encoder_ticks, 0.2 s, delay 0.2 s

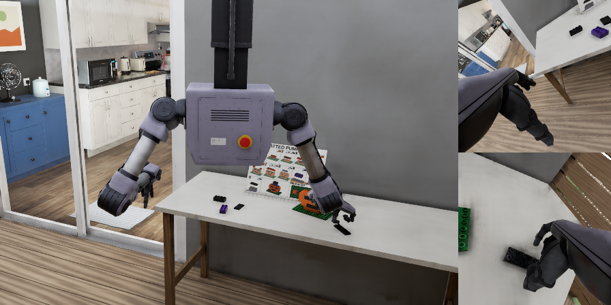R joints -10 27 83 -12 -71 91, 343 -557 36, -1 0 -100, 14 -99 0, 25, tips 16 18 109, 23 74 110, 5 44 74, -11 40 66, -27 38 60. L joints -31 29 129 12 -59 21, 330 350 148, 0 0 -100, -100 0 0, 96, tips 15 12 123, 26 -105 124, 5 -106 125, -16 -106 122, -40 -102 103. Torso joints 528. Base. Camera -1423 39 929, 95 -3 -30, -2 -100 2
1938,2350,2997,1917,1236,3079,25,16,18,109,23,74,110,5,44,74,-11,40,66,-27,38,60,1691,2374,3515,2182,1380,2283,96,15,12,123,26,-105,124,5,-106,125,-16,-106,122,-40,-102,103,528,0,0,2048

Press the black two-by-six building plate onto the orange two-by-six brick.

1962,2323,2915,1884,1297,3088,25,15,18,109,23,74,109,5,44,75,-11,40,66,-27,38,60,1691,2373,3515,2183,1380,2283,96,15,12,123,26,-105,124,5,-106,125,-16,-106,122,-40,-102,103,528,0,0,2048
